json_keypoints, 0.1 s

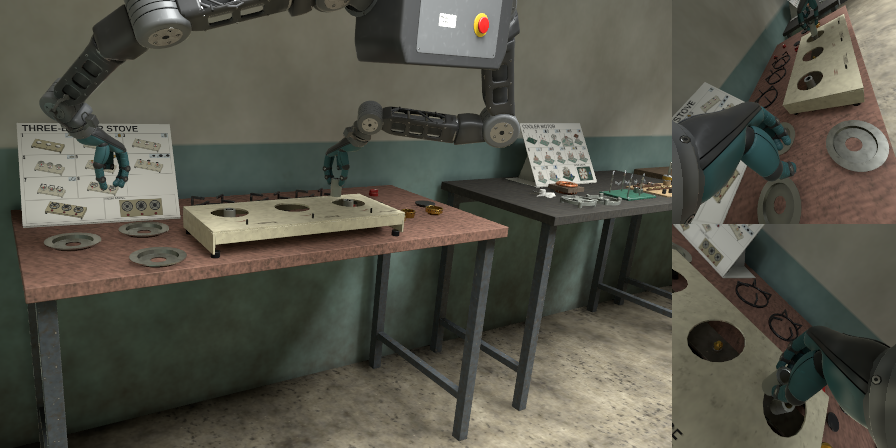R 394 -89 147, 0 -1 -100, 100 9 0, 24, tips 16 26 124, 24 65 125, 6 66 125, -10 43 55. L 464 537 178, -1 0 -100, -42 91 0, 27, tips 15 -26 125, 24 -68 125, 6 -68 125, -10 -40 66. Base. Camera -907 965 490, 74 -61 -27, -62 -78 6
{"right": {"points": [394.6, -88.6, 267.4, 372.2, -91.5, 147.5, 416.1, -87.4, 147.3], "thumb": [15.5, 26.3, 124.2], "index": [23.7, 64.8, 125.2], "middle": [5.8, 65.8, 125.5], "ring": [-9.9, 42.8, 55.4]}, "left": {"points": [464.5, 537.7, 297.7, 453.9, 558.9, 177.7, 473.8, 516.1, 177.7], "thumb": [14.8, -25.6, 124.6], "index": [23.5, -67.7, 125.2], "middle": [6.2, -67.7, 125.0], "ring": [-9.9, -40.3, 66.1]}, "base": [0.0, 0.0, 0.000]}

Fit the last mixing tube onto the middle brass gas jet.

{"right": {"points": [407.7, -35.4, 268.4, 394.0, -39.0, 148.4, 422.2, -32.1, 148.5], "thumb": [17.2, 43.1, 119.4], "index": [22.5, 56.9, 123.0], "middle": [5.7, 57.1, 122.4], "ring": [-9.9, 42.9, 55.4]}, "left": {"points": [464.6, 537.4, 297.6, 454.0, 558.4, 177.6, 473.9, 515.7, 177.6], "thumb": [14.7, -25.7, 124.6], "ring": [-9.9, -40.1, 65.8]}, "base": [-0.2, 0.1, 0.000]}
